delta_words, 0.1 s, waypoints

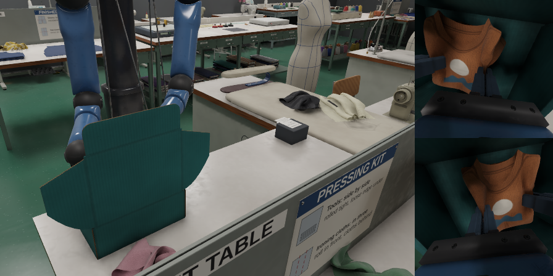R -284 658 775, 22 96 15, 77 -26 59, 8. L -194 657 843, -19 97 -17, 78 25 58, 7. Base. Camera 724, 1 46 89, 100 -3 0

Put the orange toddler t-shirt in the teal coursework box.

R right 2 down 8 near 2 tipaway 3 tipleft 2 close 1 L right 1 down 8 near 2 tipaway 3 tipleft 2 open 1 B500499500
